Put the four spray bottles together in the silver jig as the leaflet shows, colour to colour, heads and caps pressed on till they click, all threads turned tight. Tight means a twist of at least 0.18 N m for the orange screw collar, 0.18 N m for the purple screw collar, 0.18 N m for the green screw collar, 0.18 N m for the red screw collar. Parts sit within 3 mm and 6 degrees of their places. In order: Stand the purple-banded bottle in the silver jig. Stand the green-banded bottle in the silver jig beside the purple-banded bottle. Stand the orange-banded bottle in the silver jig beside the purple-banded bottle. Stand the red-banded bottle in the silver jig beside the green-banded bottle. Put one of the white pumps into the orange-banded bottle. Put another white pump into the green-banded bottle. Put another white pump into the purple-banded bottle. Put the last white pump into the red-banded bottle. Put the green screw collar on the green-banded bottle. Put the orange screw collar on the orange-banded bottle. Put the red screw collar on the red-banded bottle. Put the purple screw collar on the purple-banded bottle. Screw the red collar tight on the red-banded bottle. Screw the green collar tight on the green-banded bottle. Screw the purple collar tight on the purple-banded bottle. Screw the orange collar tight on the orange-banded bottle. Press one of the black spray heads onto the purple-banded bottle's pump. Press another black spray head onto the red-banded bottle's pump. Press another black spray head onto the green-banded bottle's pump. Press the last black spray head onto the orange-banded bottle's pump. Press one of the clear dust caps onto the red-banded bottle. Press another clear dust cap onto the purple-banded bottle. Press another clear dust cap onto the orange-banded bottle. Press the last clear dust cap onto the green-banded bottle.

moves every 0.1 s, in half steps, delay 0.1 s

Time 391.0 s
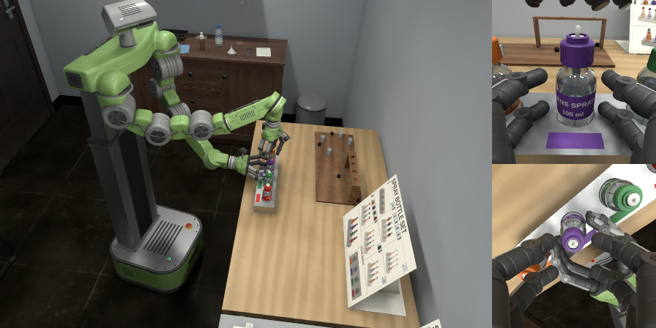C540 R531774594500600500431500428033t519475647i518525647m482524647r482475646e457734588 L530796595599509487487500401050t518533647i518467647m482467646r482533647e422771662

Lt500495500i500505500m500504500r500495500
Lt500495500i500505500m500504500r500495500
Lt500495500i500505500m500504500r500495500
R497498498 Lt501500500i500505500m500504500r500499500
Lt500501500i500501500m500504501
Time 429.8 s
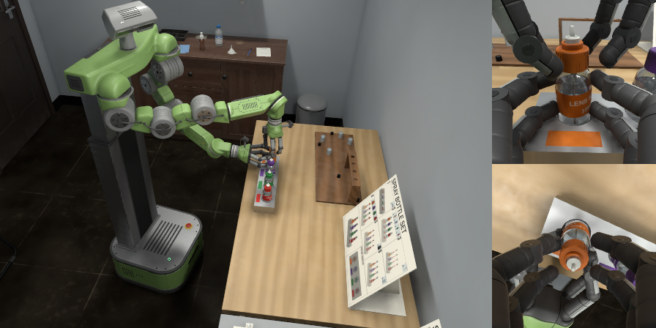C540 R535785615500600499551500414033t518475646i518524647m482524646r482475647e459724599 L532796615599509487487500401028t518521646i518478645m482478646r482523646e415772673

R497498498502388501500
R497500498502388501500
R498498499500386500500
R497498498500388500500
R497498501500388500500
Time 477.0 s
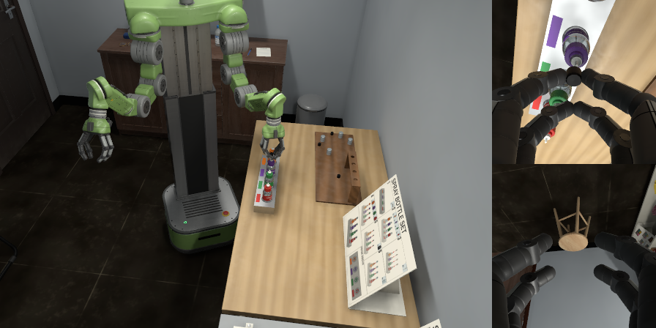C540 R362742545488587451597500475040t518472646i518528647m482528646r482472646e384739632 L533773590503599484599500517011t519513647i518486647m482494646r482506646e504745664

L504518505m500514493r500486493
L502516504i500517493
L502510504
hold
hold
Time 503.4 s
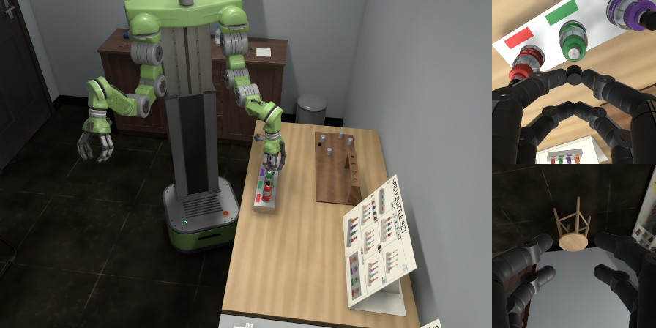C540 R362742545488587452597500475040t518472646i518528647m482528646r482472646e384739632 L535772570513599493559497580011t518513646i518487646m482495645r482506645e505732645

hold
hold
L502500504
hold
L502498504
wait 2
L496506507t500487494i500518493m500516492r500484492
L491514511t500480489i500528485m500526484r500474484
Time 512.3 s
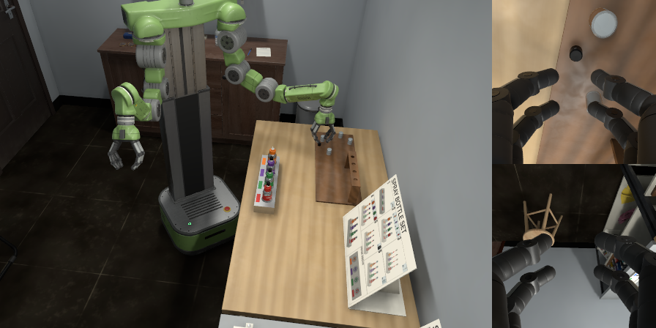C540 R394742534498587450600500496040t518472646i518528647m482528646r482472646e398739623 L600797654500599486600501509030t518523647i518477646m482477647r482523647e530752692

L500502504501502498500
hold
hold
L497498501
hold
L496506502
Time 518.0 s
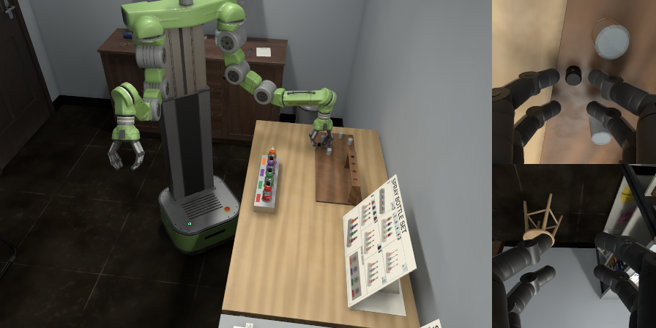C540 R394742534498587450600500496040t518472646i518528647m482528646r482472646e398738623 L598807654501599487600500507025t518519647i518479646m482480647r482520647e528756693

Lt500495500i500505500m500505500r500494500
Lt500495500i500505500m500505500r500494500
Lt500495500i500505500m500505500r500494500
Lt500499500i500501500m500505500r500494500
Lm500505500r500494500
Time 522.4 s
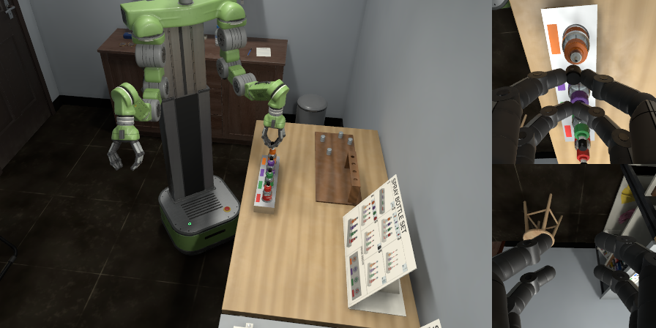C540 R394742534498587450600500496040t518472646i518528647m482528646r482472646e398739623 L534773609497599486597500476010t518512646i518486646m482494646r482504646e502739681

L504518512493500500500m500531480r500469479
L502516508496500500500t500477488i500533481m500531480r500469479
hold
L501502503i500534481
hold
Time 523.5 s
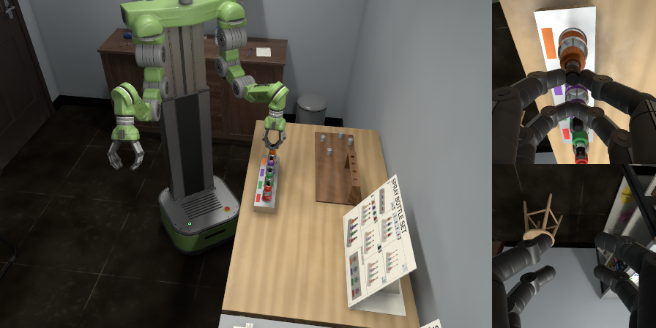C540 R394742534498587450600500496040t518472646i518528647m482528646r482472646e398739623 L534777610497598482597499477009t518511646i518486646m482494645r482504645e502744684

L501516503
L501518503
L501520503
L500520504
L500516504
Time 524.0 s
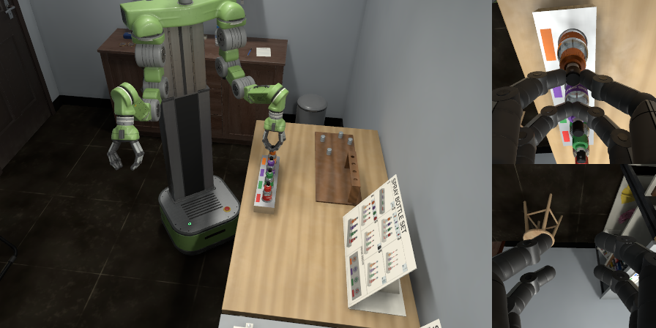C540 R393742534498587450600499496040t518472646i518528647m482528646r482472646e398739623 L535779610497598483597499477009t518511646i518486645m482494645r482504645e501745684

L500512504
L501508503
L501498503
L500492504
L501492503
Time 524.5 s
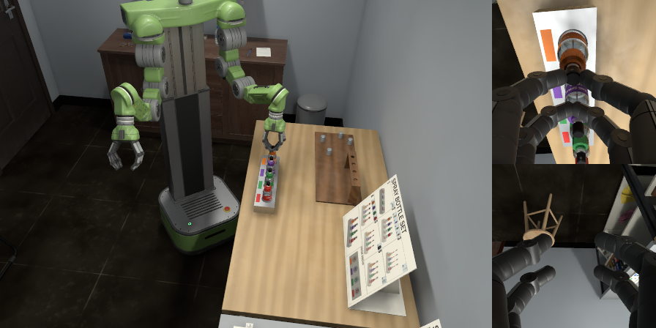C540 R394742534498587450600500496040t518472646i518528647m482528646r482472646e398739623 L535778610497598483597499476009t518511646i518486645m482494645r482504645e501744684

hold
hold
L498498503
hold
hold
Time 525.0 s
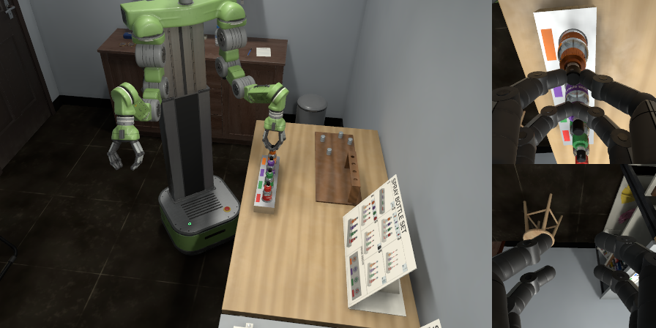C540 R394742534498587450600500496040t518472646i518528647m482528646r482472646e398739623 L534778610497598483597499476009t518511646i518486645m482494645r482504645e501744684

Lt500480490i500529485m500527484r500473483
Lt500493497i500511496m500510495r500490495
Lt500501500i500499500m500499500r500501500
Lt500501500m500499500r500501500
Lt500501500i500499500m500499500r500501500
Lt500502500i500499500m500499500r500501500
Lt500506500i500495500m500493500r500507500
Lt500511500i500489500m500487500r500515500
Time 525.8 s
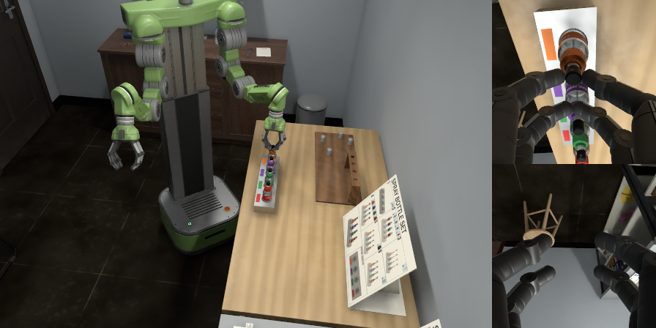C540 R394742534498587450600500496040t518472646i518528647m482528646r482472646e398739623 L534778610497598483597499476015t518515646i518484646m482491646r482507646e501744684

Lt500508500i500492500
Lt500503500i500497500
L501496503i500502501m500496501r500505501
L501482503
L506470506500498500500t500503500i500497500m500495500r500505500
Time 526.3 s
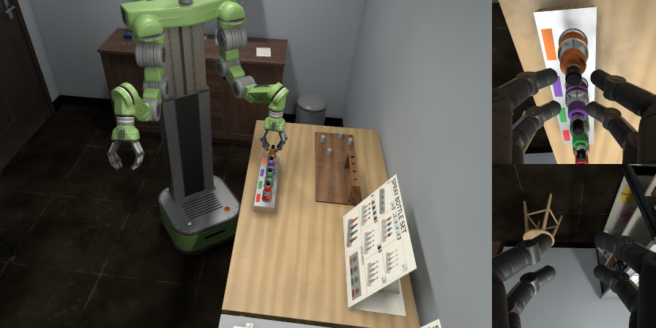C540 R394742534498587450600500496040t518472646i518528647m482528646r482472646e398739623 L535776610497598483597499477030t518523646i518477647m482478647r482522647e502743684

L533472518500488500500t500504500m500495500r500505500
L566482534497474501500
L588494548497466501500
L599502552498462499500
L603506554499460497500
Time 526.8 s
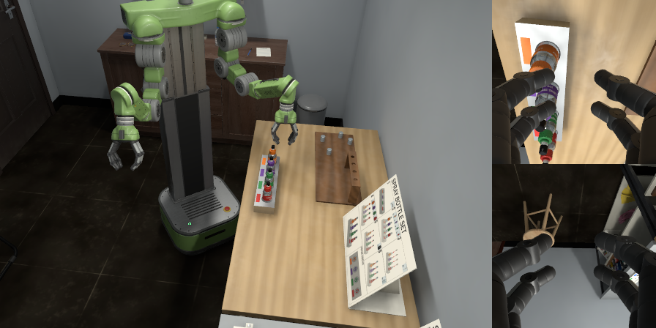C540 R394742534498587450600500496040t518472646i518528647m482528646r482472646e398739623 L553773619501598481600499500038t518527646i518473646m482473646r482527647e507741686

L603508554498460496500
L601510553497460498500
L601514553498460499500
L601516553499462497500
L601518553498462496500
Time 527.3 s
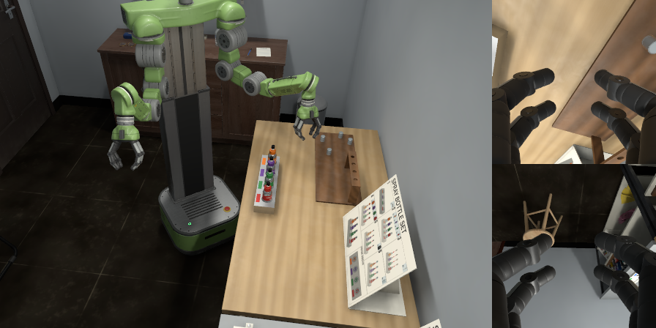C540 R394742534498587450600500496040t518472646i518528647m482528646r482472646e398739623 L581776633508598481593499537038t518527646i518473646m482473646r482527647e518741688

L599522552498460496500
L599524552498460496500
L599524552498460496500
L598526551498462496500
L598530551499462494500
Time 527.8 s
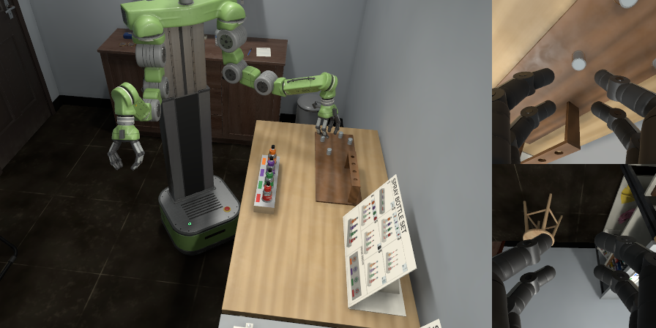C540 R394742534498587450600500496040t518472646i518528647m482528646r482472646e398739623 L609783647515597484574500568038t518527646i518473646m482473646r482527647e531740690

Re501498498 L597532548499462494500e557498502
L597534548498462496500
L593534548498462496500
L580528542500468496500
L564522533500474496500
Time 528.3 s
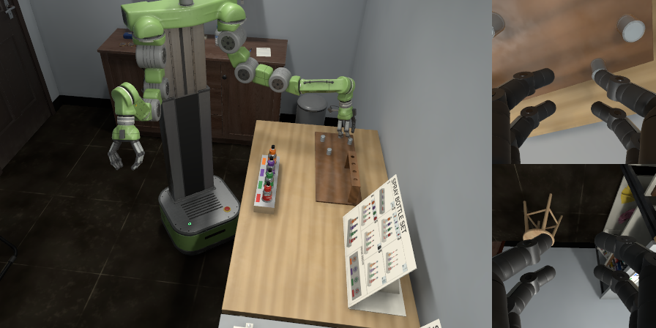C540 R394742534498587450600500496040t518472646i518528647m482528646r482472646e398739623 L634792660521597489547500588038t518527646i518473646m482473646r482527647e548735691

L543514522498482496500
L525508513499488497500
hold
L501498503
hold
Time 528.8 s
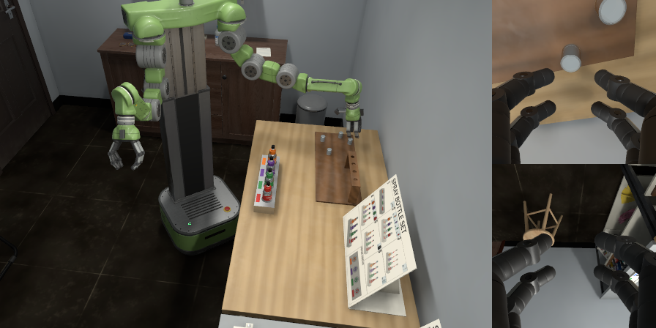C540 R394742534498587450600500496040t518472646i518528647m482528646r482472646e398739623 L642795663523597491538500593038t518527646i518473646m482473646r482527647e553732691

hold
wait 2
L497498498
L495498497
hold
hold
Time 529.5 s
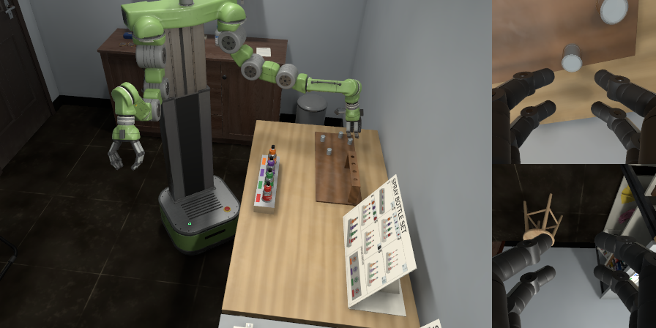C540 R394742534498587450600500496040t518472646i518528647m482528646r482472646e398739623 L641795663523597491538500593038t518527646i518473646m482473646r482527647e553732691

hold
L500512500
L501526498
L500532500
L500528500
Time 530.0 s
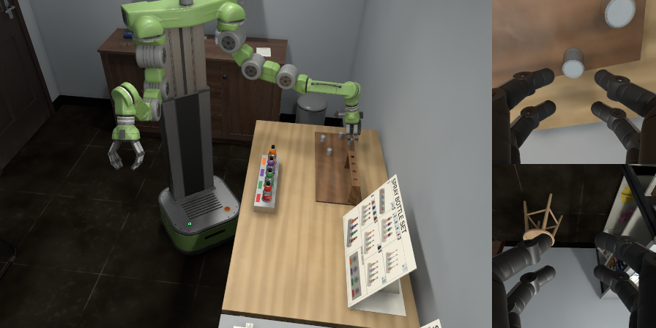C540 R394742534498587450600500496040t518472646i518528647m482528646r482472646e398739623 L642800662523597491538500593038t518527646i518473646m482473646r482527647e554733691

L497524501
L497516501
L496508502
hold
hold
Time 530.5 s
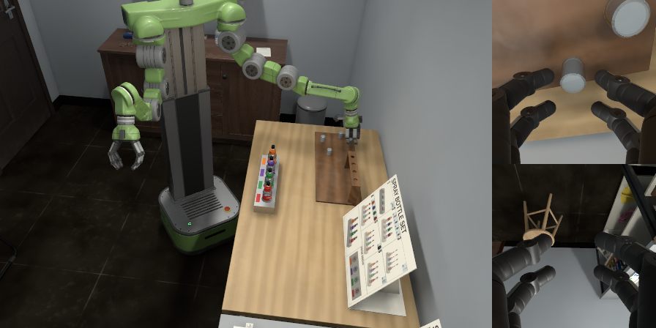C540 R394742534498587450600500496040t518472646i518528647m482528646r482472646e398739623 L642804662523597491538500593038t518527646i518473646m482473646r482527647e554734691

Lt500498500i500502500m500502500r500497500
Lt500496500i500505500m500505500r500495500
Lt500496500r500495500
Lt500496500i500504500m500505500r500495500
Lt500496500i500504500m500505500r500495500
Lt500496500i500504500m500505500r500495500
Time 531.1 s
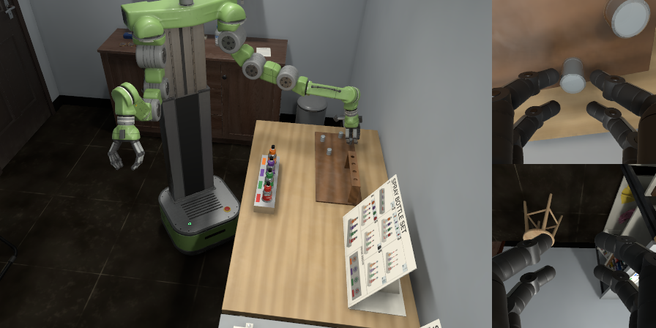C540 R394742534498587450600500496040t518472646i518528647m482528646r482472646e398739623 L642804662523597491538500593027t518521646i518479646m482480646r482520647e554734691

Lt500496500i500504500m500505500r500495500
Lt500496500i500504500m500505500r500495500
Lt500501500i500499500m500505500r500495500
Lm500505500r500495500
Lm500505500r500495500
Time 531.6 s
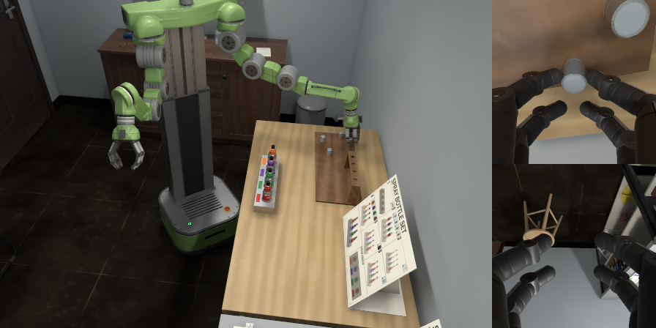C540 R394742534498587450600500496040t518472646i518528647m482528646r482472646e398739623 L642804662523597491538500593024t518519647i518480647m482487647r482513647e554734691

Lm500505500r500495500
Lm500505500r500495500
Lm500505500r500495500
Lm500505500r500495500
Lt500496499i500506498m500505497r500495497
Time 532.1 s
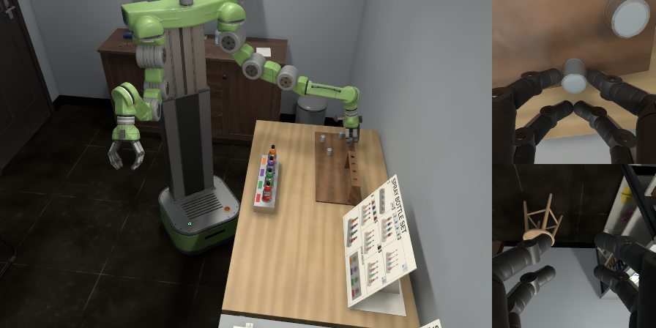C540 R394742534498587450600500496040t518472646i518528647m482528646r482472646e398739623 L642804662523597491538500593024t518520646i518480647m482493647r482507647e554734691

Lt500498500i500502500m500503499r500497499
hold
Lt500497499i500504499m500506498r500493498
Lt500493497i500511496m500512494r500487494
Lt500490496i500515494m500516492r500483492
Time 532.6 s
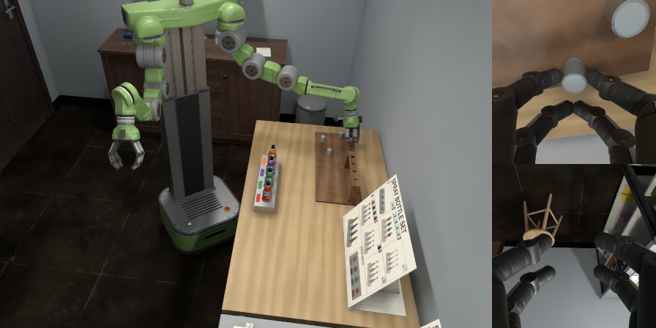C540 R394742534498587450600500496040t518472646i518528647m482528646r482472646e398739623 L642804662523597491538500593020t518518646i518482646m482494647r482505647e554734691

Lt500491497r500484492
hold
hold
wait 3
L496496502
hold
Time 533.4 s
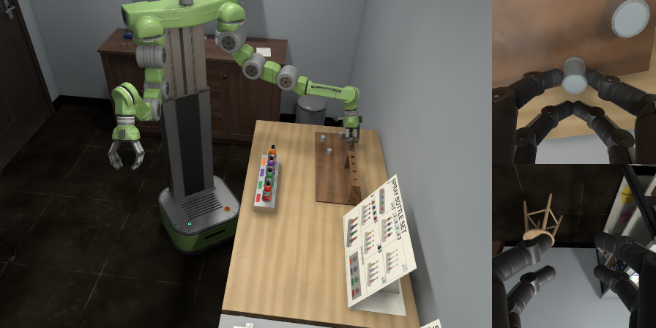C540 R394742534498587450600500496040t518472646i518528647m482528646r482472646e398739623 L642804662523597491538500593019t518517646i518483646m482494646r482505647e554734691

hold
hold
L499482502
L497464498
L486446489500502500500
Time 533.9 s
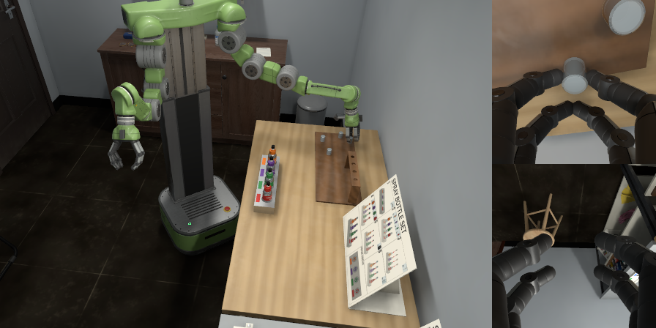C540 R394742534498587450600500496040t518472646i518528647m482528646r482472646e398739623 L642802662524597491538500593019t518517646i518483646m482494646r482505647e554734691

L471438475500508500500
L448440451500514500500
L427450429500518500500
L417456418500522500500
L415458417501522503500
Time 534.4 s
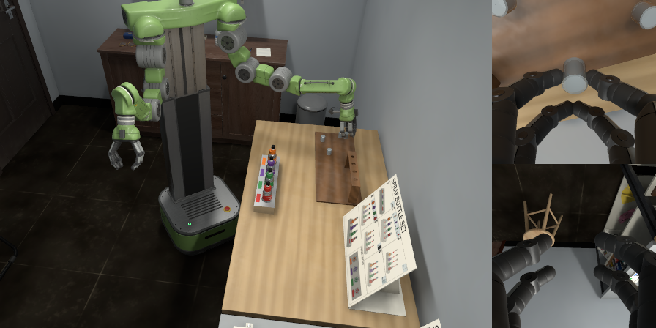C540 R394742534498587450600500495040t518472646i518528647m482528646r482472646e398739623 L627786648523596488550499587019t518517646i518483646m482494646r482505647e542736687

L415460417501522503500
L416462415501524503500
L415466417501524503500
L413466416499522502500
L413468413499522502500
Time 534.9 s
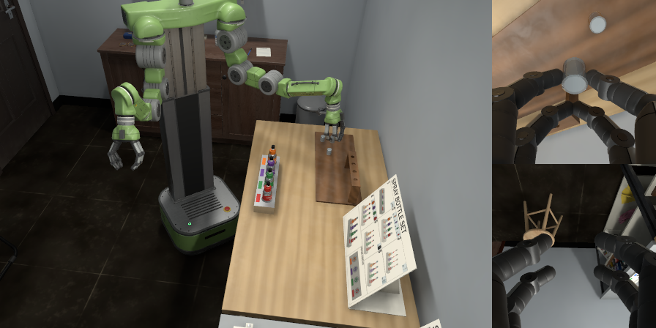C540 R394742534498587450600500496040t518472646i518528647m482528646r482472646e398739623 L605776625520597484567499575019t518517646i518483646m482494646r482505647e531735679

L414472414502524501500
L413476416502524501500
L413478416499522502500
L414478414499524502500
L414482414499524502500
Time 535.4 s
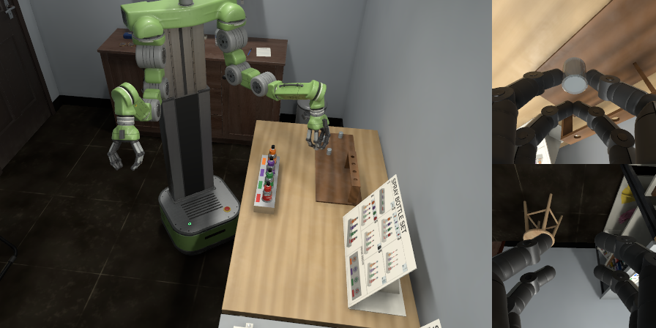C540 R394742534498587450600500496040t518472646i518528647m482528646r482472646e398739623 L581770601516597480581498558019t518517646i518483646m482494646r482505647e523731669

L413486416499522502500
L413488416500522500500
L413488416500524500500
L413492416499524502500
L413496416499522502500
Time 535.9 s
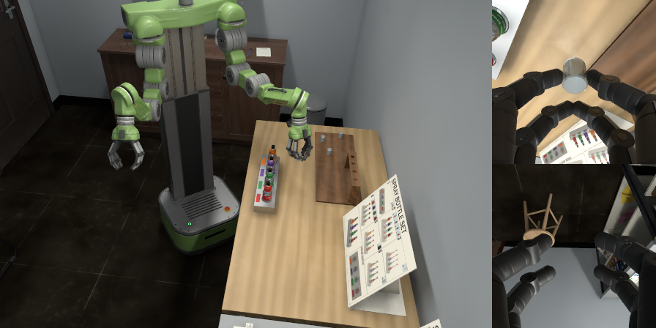C540 R394742534498587450600500496040t518472646i518528647m482528646r482472646e398739623 L557767577511597478592498539019t518518646i518483646m482494646r482505647e515726657

L415498417498522499500
L415500417498524499500
L417502418499524502500
L428502427499520502500
L441502440497516501500
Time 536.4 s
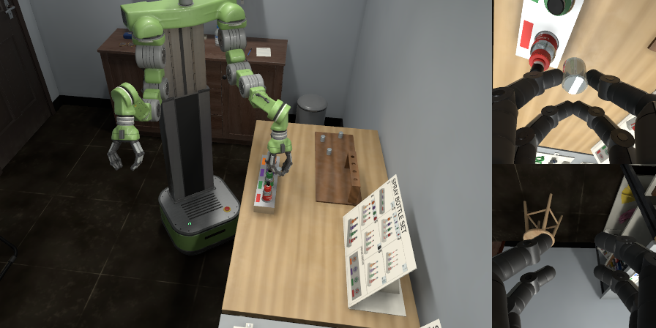C540 R394742534498587450600500496040t518472646i518528647m482528646r482472646e398739623 L534768554506597477598498519019t518518646i518483646m482494646r482505647e508718642

L459500460498512499500
L476498478
L490498494497502501500
L499498502497502501500
hold
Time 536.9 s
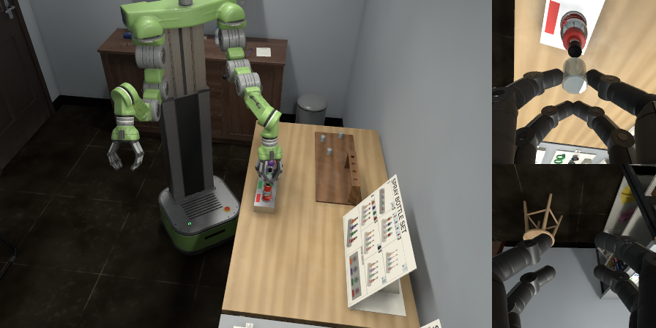C540 R394742534498587450600500496040t518472646i518528647m482528646r482472646e398739623 L528768547505597476599498513019t518518646i518483646m482494646r482505647e505714637

hold
Lt500491496i500512496
hold
L501500506
L503500507
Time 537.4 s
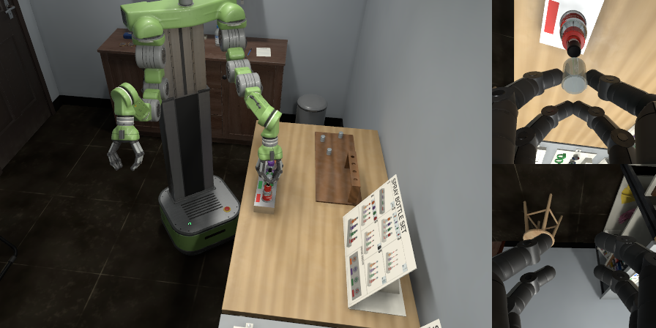C540 R393742534498587450600500496040t518472646i518528647m482528646r482472646e398739623 L528768547505597476599498513019t518517645i518482646m482494646r482505647e505714637

hold
hold
hold
L498506511t500484494i500523491m500525486r500475486
L497514517t500476488i500535481m500536475r500465474
L497522517t500475487i500536480m500537474r500463473
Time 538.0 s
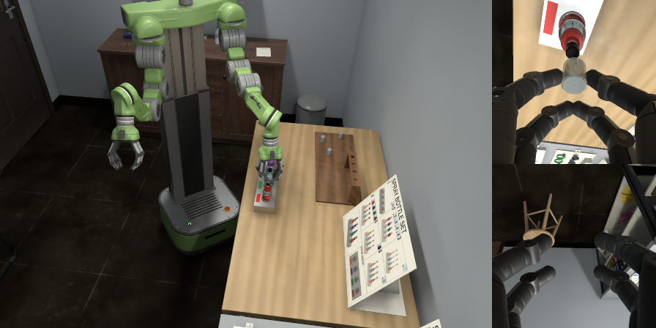C540 R394742534498587450600500496040t518472646i518528647m482528646r482472646e398739623 L528769548505597476599498513019t518517645i518483646m482494646r482505647e505715638

L498522511t500474487i500536480
L500524507m500537474r500463473
L500526504t500475487
L501524503
L501520503
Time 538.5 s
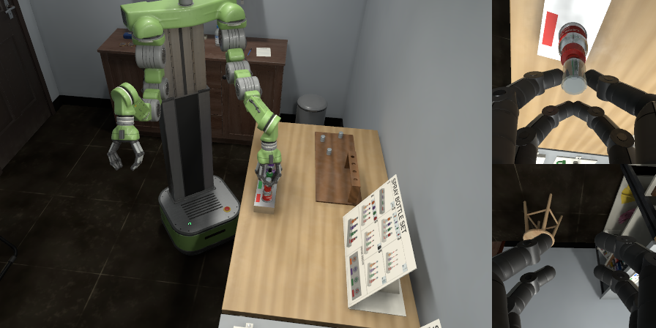C540 R394742534498587450600500496040t518472646i518528647m482528646r482472646e398739623 L527776550505597476599498513017t518516645i518483646m482495646r482504646e505721640

L500514504t500481491i500529486m500530481r500470480
L501514506t500484493i500524489m500526485r500474484
L501518506t500483493i500526488m500528483r500472483
L502522504t500480491i500530485m500531480r500469479
L501524503t500478489i500533482m500534476r500466476
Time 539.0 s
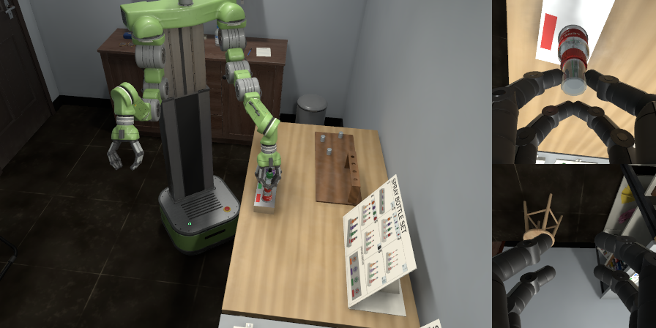C540 R393742534498587450600499496040t518472646i518528647m482528646r482472646e398739623 L527779550505597476599498513017t519516645i518483645m482495646r482504646e505721640

L502524504t500475487i500536480m500537473r500463472
L501520506r500463473
L501514506t500476488
L502506504
L502500504
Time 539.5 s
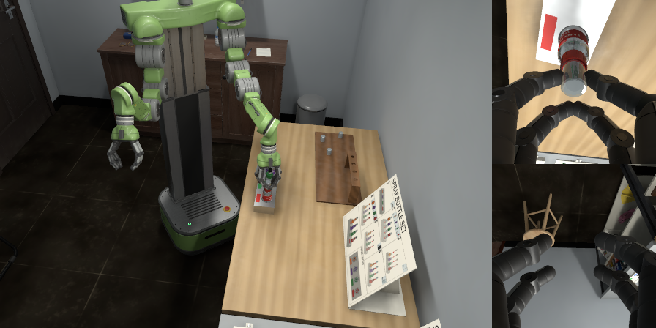C540 R393742534498587450600499496040t518472646i518528647m482528646r482472646e398739623 L527779550505597476599498513017t519516645i518483645m482495646r482504646e505721639

L501498506
L500500504
L500500504
hold
Lt500481491i500528486m500529481r500471481
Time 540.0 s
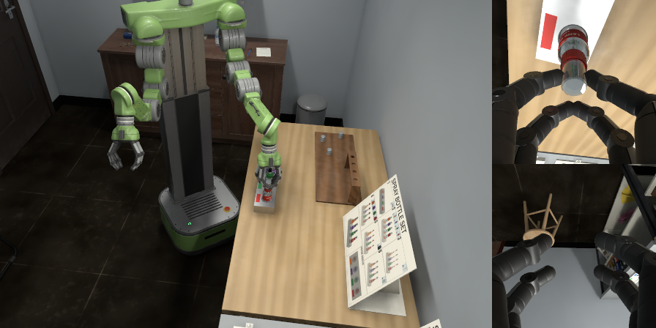C540 R394742534498587450600500496040t518472646i518528647m482528646r482472646e398739623 L527778550505597476599498513017t519516645i518483645m482495646r482504646e505721640

Lt500493498i500510497m500511495r500489495
Lt500501500i500500501m500499500r500501500
Lt500501500i500499500m500499500r500501500
Lt500501500i500499500m500499500r500501500
Lt500502499i500499499m500499499r500501499
Lt500506500i500495500m500494500r500506500
